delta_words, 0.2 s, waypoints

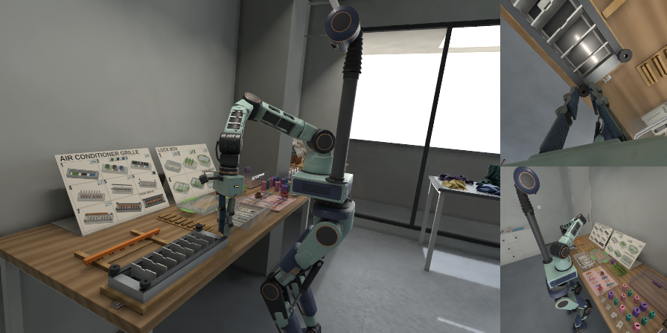R -55 366 874, 0 100 0, -60 0 80, 23. Base. Camera 1211, 1 17 98, 100 -8 0

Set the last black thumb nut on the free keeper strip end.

R down 8 tipaway 0 close 23 B500500500
